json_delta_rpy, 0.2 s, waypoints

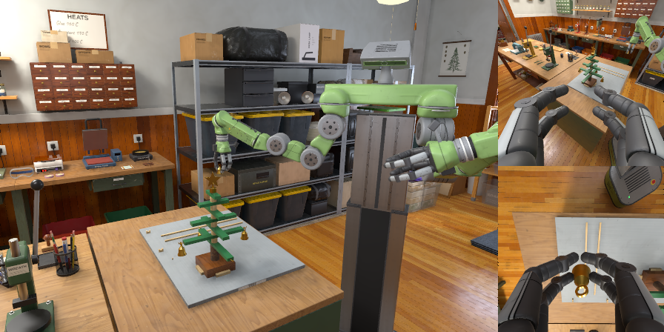R 141 -729 293, 0 0 -100, 50 87 0, 2, tips 18 -10 143, 18 8 142, -18 20 146, -18 -19 146. L 631 97 516, 3 -92 -40, -100 -3 0, 38, tips 18 27 147, 18 -27 147, -18 -27 147, -18 27 147. Base. Camera 1569 157 749, -86 -44 -25, -46 89 0

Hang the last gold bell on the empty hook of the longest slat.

{"right": {"position": {"x": 1.9, "y": 0.3, "z": -0.1}, "rotation": {"roll": 0.0, "pitch": 0.1, "yaw": 0.0}, "grip": 0.02, "thumb": {"thumb_x": 0.0, "thumb_y": 0.0, "thumb_z": -0.6}, "index": {"index_x": 0.0, "index_y": -0.3, "index_z": -0.4}, "middle": {"middle_x": 0.0, "middle_y": -12.3, "middle_z": -4.6}, "ring": {"ring_x": 0.0, "ring_y": 12.3, "ring_z": -4.6}}, "left": {"position": {"x": 2.9, "y": 0.6, "z": -1.2}, "thumb": {"thumb_x": 0.0, "thumb_y": -0.5, "thumb_z": 0.1}, "index": {"index_x": 0.0, "index_y": -0.1, "index_z": 0.0}, "middle": {"middle_x": 0.0, "middle_y": -0.1, "middle_z": 0.0}, "ring": {"ring_x": 0.0, "ring_y": -0.6, "ring_z": 0.1}}, "base": {"forward": 24.0, "left": 1.7, "turn_left": 5.8}}
